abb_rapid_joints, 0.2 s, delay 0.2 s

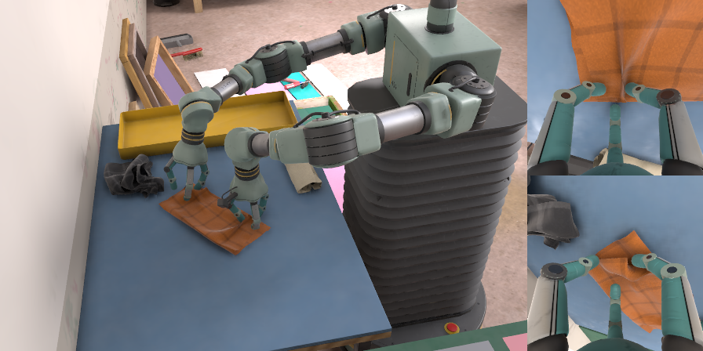R joints 80 2 -83 44 -129 84 47, 695 -6 29, 25 15 -96, -85 50 -15, 55, tips 0 -35 146, 31 18 147, -30 18 147. L joints 99 24 -121 90 -101 74 20, 534 136 15, 0 0 -100, 93 -37 1, 34, tips 0 25 146, 21 -12 145, -22 -13 146. Torso joints 311. Base. Camera 619 1151 961, -10 -78 -62, -98 16 -5
T_ROB_R: MoveAbsJ [80.2,2.3,-82.9,43.9,-129.4,83.6,46.8], vmax, fine, tool0;
T_ROB_R: g_MoveTo 54.6;
T_ROB_R: Set_thumb [0.0,-34.9,146.5];
T_ROB_R: Set_index [31.2,18.0,147.1];
T_ROB_R: Set_middle [-30.1,17.9,146.5];
T_ROB_L: MoveAbsJ [99.4,24.0,-121.3,90.0,-101.2,73.5,19.5], vmax, fine, tool0;
T_ROB_L: g_MoveTo 33.9;
T_ROB_L: Set_thumb [0.0,25.2,145.7];
T_ROB_L: Set_index [20.9,-12.0,145.3];
T_ROB_L: Set_middle [-22.1,-12.7,145.7];
Set_torso [310.6];
Set_base [0.0,0.0,0.0];

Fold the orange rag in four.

T_ROB_R: MoveAbsJ [80.2,2.4,-82.9,44.0,-129.4,83.6,46.9], vmax, fine, tool0;
T_ROB_R: g_MoveTo 54.7;
T_ROB_R: Set_thumb [0.0,-35.0,146.4];
T_ROB_R: Set_index [30.8,17.9,147.0];
T_ROB_L: MoveAbsJ [98.5,26.7,-119.0,91.3,-100.4,70.7,19.3], vmax, fine, tool0;
T_ROB_L: g_MoveTo 35.5;
T_ROB_L: Set_thumb [0.0,26.0,145.6];
T_ROB_L: Set_index [22.0,-12.7,145.8];
T_ROB_L: Set_middle [-22.5,-12.8,145.9];
Set_base [0.1,0.0,0.0];
